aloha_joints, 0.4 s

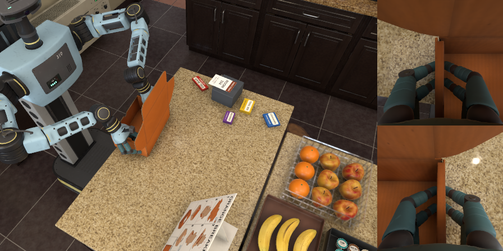R joints 97 38 -103 107 -122 68 -19, 565 -104 899, 57 4 -82, 12 -99 4, 3, tips 19 -10 129, 19 10 131, -19 9 128, -19 -11 127. L joints 107 34 -113 105 -105 71 -9, 540 127 895, 42 9 -91, 11 -99 -4, 3, tips 19 11 128, 19 -8 128, -19 -8 126, -19 12 126. Torso joints 623. Base. Camera 1045 -546 1883, -28 53 -80, 89 46 -1
[1.874, 0.589, -1.970, 1.830, -1.836, 1.234, -0.166, 0.02, 0.019, 0.011, 0.128, 0.019, -0.008, 0.128, -0.019, -0.008, 0.126, -0.019, 0.012, 0.126, 1.686, 0.655, -1.797, 1.872, -2.127, 1.183, -0.333, 0.03, 0.019, -0.010, 0.129, 0.019, 0.010, 0.131, -0.019, 0.009, 0.128, -0.019, -0.011, 0.127, 0.623, 0.000, 0.000, 0.000]

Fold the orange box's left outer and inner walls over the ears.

[1.877, 0.598, -1.973, 1.850, -1.862, 1.225, -0.142, 0.00, 0.019, -0.004, 0.121, 0.019, 0.015, 0.114, -0.019, 0.005, 0.119, -0.019, 0.002, 0.123, 1.671, 0.658, -1.815, 1.889, -2.197, 1.166, -0.289, 0.00, 0.019, 0.005, 0.122, 0.019, -0.015, 0.117, -0.019, -0.005, 0.121, -0.019, 0.000, 0.122, 0.623, 0.000, 0.000, 0.000]
